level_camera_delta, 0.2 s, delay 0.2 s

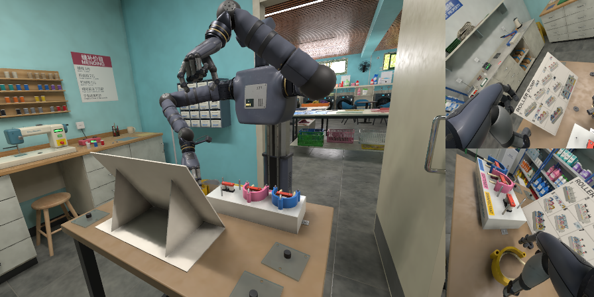R -141 357 833, -1 100 0, 25 0 -97, 93, tips 15 -7 124, 24 101 126, 6 101 125, -10 41 66, -21 39 59. L -64 -25 616, 0 100 0, 88 0 48, 41, tips 15 -8 117, 15 -85 119, 6 -43 74, -10 -40 66, -21 -39 59. Base. Camera 415, -2 25 97, 100 7 0

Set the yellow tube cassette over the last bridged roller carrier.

R500525500500500500499t500500500i500500500m500500500r500500500l500500500 L500500500500500500501t500500500i500500500m500500499r500500500l500500500 B500500500
